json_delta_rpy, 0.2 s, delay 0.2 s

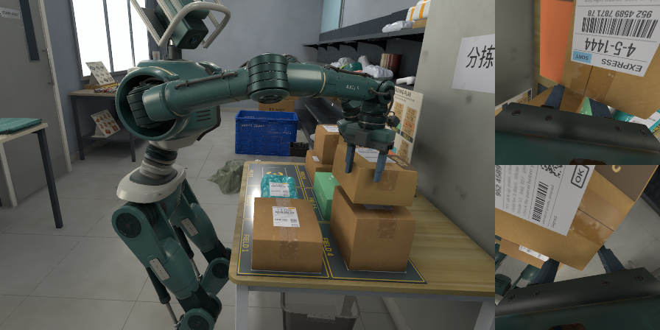R 584 -142 1013, -3 -4 -100, 80 -60 -1, 69. L 625 83 1006, 36 11 -93, -92 -15 -37, 43. Base. Camera 409 -968 1307, -15 93 -34, 99 16 3

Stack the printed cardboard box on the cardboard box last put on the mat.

{"right": {"position": {"x": 1.1, "y": 0.2, "z": -10.0}, "grip": 0.58}, "left": {"position": {"x": 1.0, "y": 0.2, "z": -11.5}}}
